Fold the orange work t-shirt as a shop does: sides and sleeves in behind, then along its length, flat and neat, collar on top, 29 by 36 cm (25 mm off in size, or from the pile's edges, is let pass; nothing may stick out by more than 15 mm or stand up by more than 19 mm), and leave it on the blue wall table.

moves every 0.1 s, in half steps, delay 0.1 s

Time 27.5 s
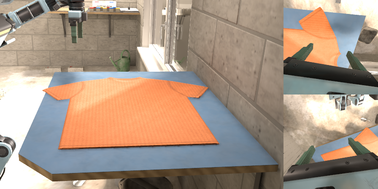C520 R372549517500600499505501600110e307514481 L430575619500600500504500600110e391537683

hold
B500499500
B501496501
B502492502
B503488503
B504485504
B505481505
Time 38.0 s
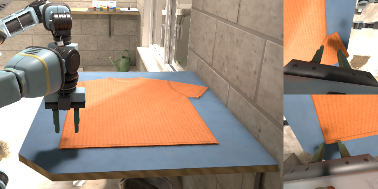C520 R446615472500600500599500512044e409564405 L422604577500600500400500507044e385547644

R500508500 L474526516500466500500
R502508500 L475526518500466500500
R502508500 L475526518500464500500
R500508502 L475526518500464500500
R500508500500502498500 L477526518500464500500
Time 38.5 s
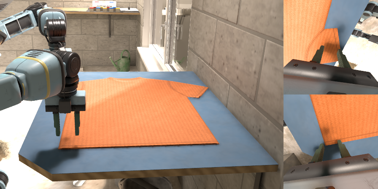C520 R446617472500600500599500512044e409565405 L415611582500600500403500474044e380551650

R500508500 L477526518500466500500e477510520
R500508500500500500500 L475526518500466500500e477510518
R500510500 L475526518500464500500e475512520
R502508500 L477524518500466500500e478514516
R502506500 L485514510500480500500e485506510
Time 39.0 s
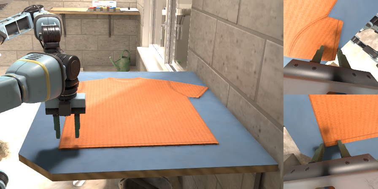C520 R446619472500600500599500511044e410566405 L408618586500600500417500444044e374555655

R500502500
hold
L500500500500500500500
L500500500
R500502500 L500502500
R500508500 L504510499
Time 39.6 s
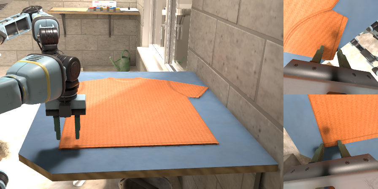C520 R446620472500600500599500511044e410566405 L406620588500600500423500436044e372556656

R500518500 L506518501
R500522498 L507520503
R500520498 L507520503
R500512500 L504512501
hold
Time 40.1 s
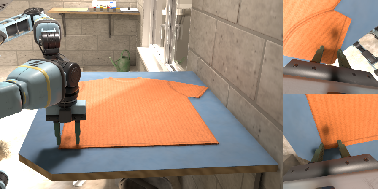C520 R446625472500600500599500511044e410568404 L408625588500600500423500436044e373558656

R500500500
Re500490502
hold
hold
hold
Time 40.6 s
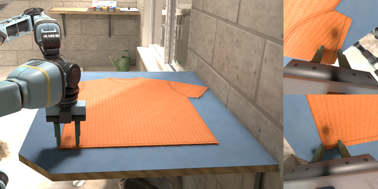C520 R446625472500600500599500511044e410567404 L408625588500600500423500436044e373558656

R500502500 L500502500
R500506500 L500506500
R500506500 L500506500
R500506500 L500506500
hold
hold
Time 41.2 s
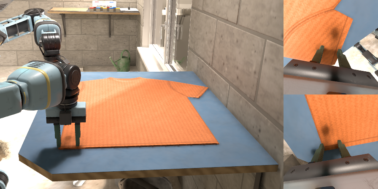C520 R446626472500600500599500511044e410567404 L408626588500600500423500436044e374559656

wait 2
R504502499 L500502500
R506506501 L500504500
R504508501
L500504500
L500506500
hold
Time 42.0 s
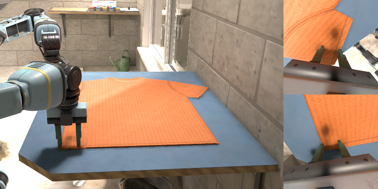C520 R447626472501600500599499511044e410568405 L408626588500600500423500436044e374559656

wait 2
R500508500
R500506500500500502494 L500504502500500500494
R502506502 L502504502
R504506501500500502494 L505506503500500500490
R506506501 L505506505
R506506501500500500495 L505504505500500500494
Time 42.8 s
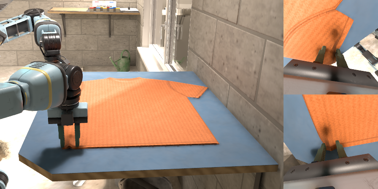C520 R448626472500600500599500511032e410568405 L408626589500600500423500436033e373559656

R506508501 L507504505
R506506501498500500494 L507506505500500500494
R506506501 L507506505
R506508501500498502494 L505506505500500500494
R506508501 L505506505
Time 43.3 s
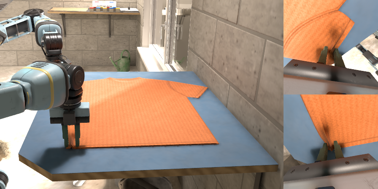C520 R449626472501600499599499511017e411568406 L409626590500600499423500436017e373559656

R506506501500500502494 L505506505502498500494
R508506501 L507506505
R506508499500500500497 L507506505500500500497
R506508499 L507506505
R506508501 L505506505
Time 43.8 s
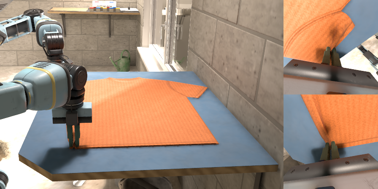C520 R451626472500600500599500512007e411568406 L410626591500600499423500436007e373559657

R508506501 L507506505
R506508501 L507506507
hold
R502506500
hold
R502508500
hold
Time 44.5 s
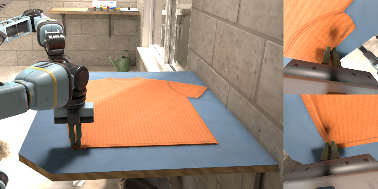C520 R452626473500600500599500512007e412568407 L411626591500600499423500436007e372560657

hold
R502500500 L502490502502506502500
R502490500 L506474501502514502500
R504484501 L512460500502518500495
R504482501 L514452502500518500500
R506482501 L521448503500516500500
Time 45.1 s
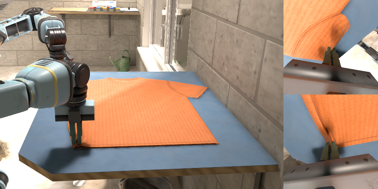C520 R452624473500600500599500512006e412567407 L413620592500600501417500444004e373558656

R508482501 L527448504500516500500
R510482500 L531450503500518500500e508476489
R512484502 L535452502500518500500e512476486
R514486502 L539454504502516500500e517480483
R514486502 L543456505500516500500e517482483
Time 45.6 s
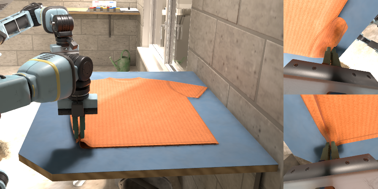C520 R455619473500600500599500512006e413565409 L421606593500600500409500458004e374552654

R516486501498500502500 L547458504498518502500
R516488501499500506500 L552462506499518504500
R516490501499500508500 L554468505499518506500
R519492503499500508500 L556472505497516509500
R521492503499500508500 L558478507497516509500
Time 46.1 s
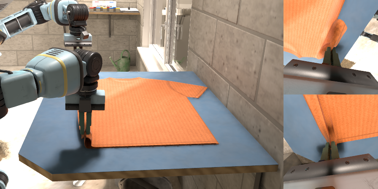C520 R459616473495600499599505511006e415564412 L435596594496600499404496473004e381549648

R519494503499500508500 L560482506499518508500
R519496503499500508500 L562488506499518508500
R519496503499500508500 L559492505499516508500e538496457
R512498502 L537496504e524496472
L512498502500504500500e507496491
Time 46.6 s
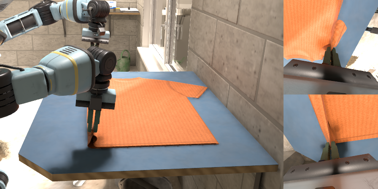C520 R465615474488599499599512511006e419564418 L450592596487599499402487488004e392548637

hold
hold
hold
hold
hold
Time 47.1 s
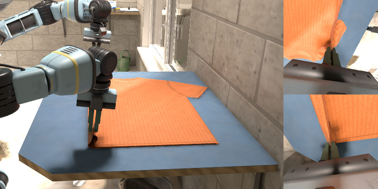C520 R465615474488599499599512511006e419564419 L451592596488599499401488489004e393547636

hold
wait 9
R498500498 L496500501 B502500500
R494500499 L492500499 B504500500
R490502500498500502500 L492500499 B505500500
R488502498 L488500498 B507500500
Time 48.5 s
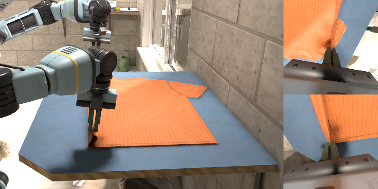C520 R465615474488599499599512511006e420564418 L451592596488599499401488488004e393547637

R484500499 L484500499 B508500500
R481500497 L482500499 B510500500
R477500498 L478500500 B511499501
R475500498 L475498498 B513499501
R473500498 L475500496 B514500500
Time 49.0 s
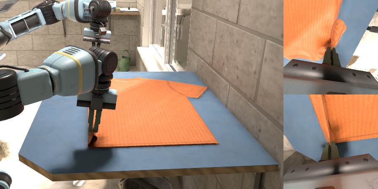C520 R465615474487599498598513511006e423564416 L451592596488599499401488488004e395547640

R471500497 L473500496 B515500500
R471500497 L471500499 B515500500
R469500497e487494482 L469500499 B516499501
R469500497e487490484 L467500497 B516499500
R469500497e487494484 L467500497500500502500 B516499500
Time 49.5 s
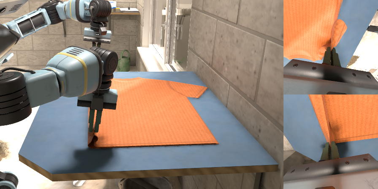C520 R465615474487599498599513511006e428564412 L451592596488599499401488488004e399548645

R467500495e487502482 L469500497 B516500500
R467500495 L469500497 B516500501
R469500497 L469500499 B516500501
R471500499 L471498499e484494511 B516499500
R473500498 L473500496 B515499500
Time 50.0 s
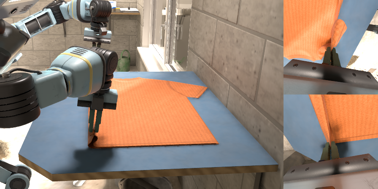C520 R465615474487599498598513512006e434563409 L451592596487599499402487488004e403548650

R473500496 L473500496 B514500500
R473500496500502500500 L475500498 B513500500
R478500500 L478500500 B511500500
R481500497 L481500497 B510499501
R483500497 L484498499 B508499501
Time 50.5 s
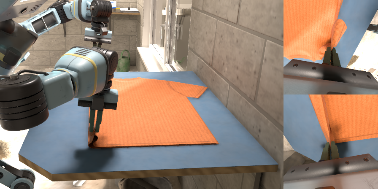C520 R466615475487599498599513511006e438564407 L452592596487599499402487488004e407548653

R486500498 L488498500 B507500500
R490500500 L488500500 B506500500
R494500501 L492500499
R496500499 B502500500
hold
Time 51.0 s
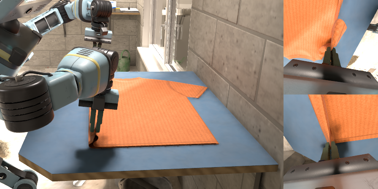C520 R466615475487599498599513511006e441564406 L452592597487599499402487488004e409548654

hold
hold
hold
hold
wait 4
R504496499501500504500 L521498503499508504500
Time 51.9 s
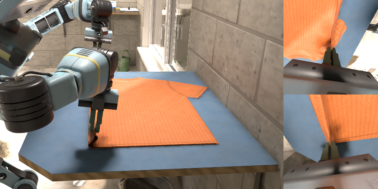C520 R466615474487599498599513511006e441564406 L452592596487599499402487488004e409548654

R508494501499500506500 L543498503499516506500
R516498501499500508500 L558506505499518508500
R519502503500500510500 L560514506499518508500
R519504503500500510500 L560520506499516508500
R519506503497500509500 L558524507501516508500
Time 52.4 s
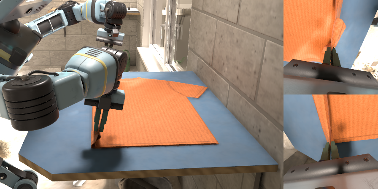C520 R469614475480598498597520511006e443564408 L464593598480598500402480502004e417549649

R518508501497500509500 L556530505501518508500e543510463
R518508501499500508500 L554534505501518508500e540508461
R516508501499500508500 L549538504501518508500
R514510502499500508500 L545540505501518508500
R512512502499500508500 L541544505502516510500e532510460
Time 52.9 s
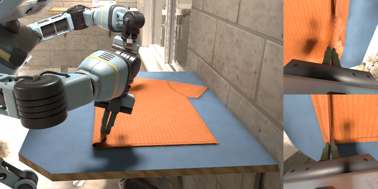C520 R474616475473596497596528511006e447565412 L479602599472596505406472517004e428552639

R512514502500500510500 L537546504504516510500e530508459
R510514500500500510500 L531546503503518508500e530514461
R510514500497498509500 L527550502503518508500
R508514501497500509500 L523548502503516508500
R506514501499500508500 L516546501503516508500
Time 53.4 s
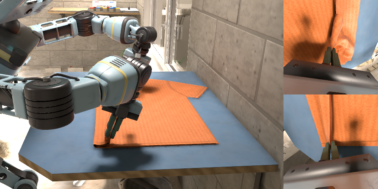C520 R477620476464593496593536511006e450568416 L487615600466593512412463531004e437557628

R504516501499500508500 L510542500503518508500
R502514502499500508500 L508536501503516508500
R500510500 L504520501503510504500
R500504500
R500500500500500500500 L498500500
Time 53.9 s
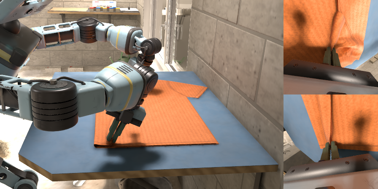C520 R478623476458591495590542510006e452570419 L490623601462591519419458540004e441563621

hold
hold
hold
R504500499501500492524 L504500497495500495526
R506500501501500484500 L508498497492500487500
R508498501503500479500 L510498496491500481500
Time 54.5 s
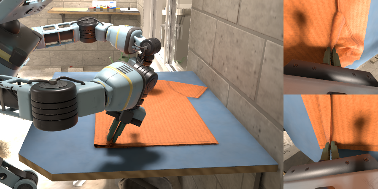C520 R478623476460592495591540510007e452570419 L490623600464591518418460541011e441563622

R508498501503500479500 L507498495491500481500
R510498500503500481500e490490485 L507498495491500481500
R511500502501500484500e490486487 L510498496491500483500
R506500501502500488500e492490491 L506498499494500491500
L502500500497500496500
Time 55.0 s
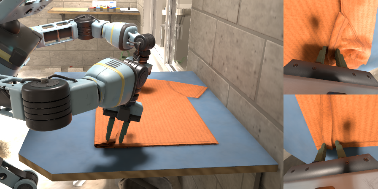C520 R480623476477597497597523511030e449567415 L492623599480597510413477543030e436561630

R500502498500500500500
R500500500
hold
hold
hold
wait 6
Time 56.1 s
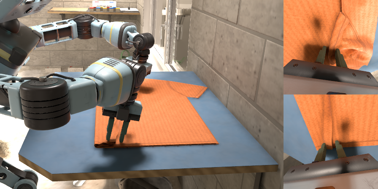C520 R481623476479598498597521511030e448567414 L492623599481598509412479544030e436561631

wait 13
L498486502494494489520
L498474511491490479500
L498472527490488473500
L498480539490490475500
R500500500 L497492545493492485500
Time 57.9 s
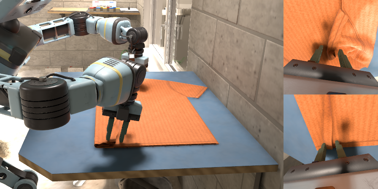C520 R481623476479598498597521511030e448567414 L492618603496600502408495538050e430559639

L499500541
L500504522
L499502508
hold
hold
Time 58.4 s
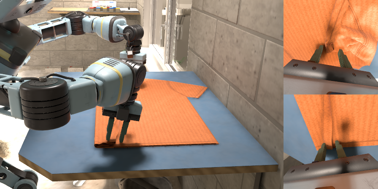C520 R481623476479598498597521511030e448567414 L492618610500600500407500536050e424560646

hold
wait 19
L502508500500490500500
L502516502500478500500
L502520502500472500500
L503518504500472500500e500498498
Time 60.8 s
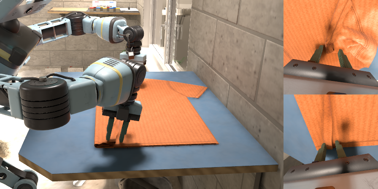C520 R481623476479598498597521511030e448567414 L492620610500600500404500529050e424560646

L505518503500472500500
L504516501500474500500
L502512500500484500500
hold
hold
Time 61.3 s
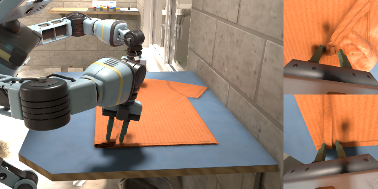C520 R481623476479598498597521511030e448567414 L493624611500600500400500506050e425561645

L500500500500500500490
hold
hold
hold
L500500500500500500490
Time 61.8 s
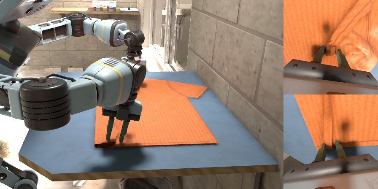C520 R481623476479598498597521511030e448567414 L493624611500600500400500506040e425561645

hold
L500500500500500500490
hold
hold
hold
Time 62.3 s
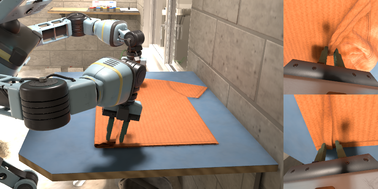C520 R481623476479598498597521511030e448567414 L493624611500600500400500506020e425561645

L500500500500500500490
hold
hold
hold
L500500500500500500495
L500500500500500500495
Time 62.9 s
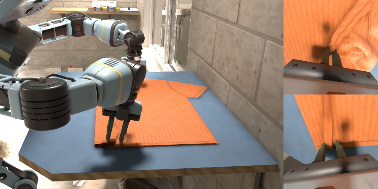C520 R481623476479598498597521511030e448567414 L493624611500600500400500506010e425561645

hold
hold
L500500500
L500500500500500500490
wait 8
L492484499500498500500
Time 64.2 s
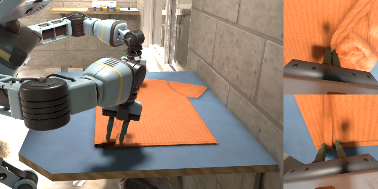C520 R481623476479598498597521511030e448567414 L493624611500600500400500506004e425561645

L484468499500496498500
L467454497500494498500
L449446496500494500500
L437436496500494502500
L432432493500494502500
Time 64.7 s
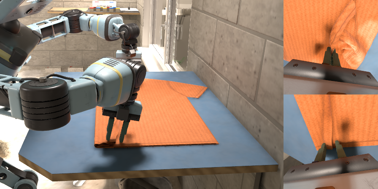C520 R481623476479598498597521511030e448567414 L486615610501600500400501502004e420557649

L432430493500494500500
L432432493498494500500e455468522
L430434493498494502500e457472519
L430440493500494502500e460478517
L430442493500494502500e462486516
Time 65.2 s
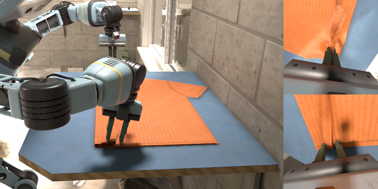C520 R481623476479598498597521511030e448567414 L467597608501600500400501496004e407550656

L432444493500494502500e470498515
L436450492500494500500e474504514
L442460493500494500500e474498512
L453474496500494502500
L467488497500496502500
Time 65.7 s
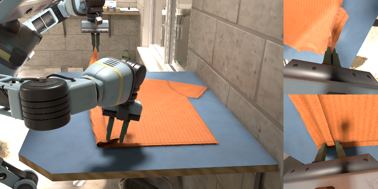C520 R481623476479598498597521511030e448567414 L450583606501600500400501491004e399548660

L484496499
L494498499500498500500
L500500500
hold
hold
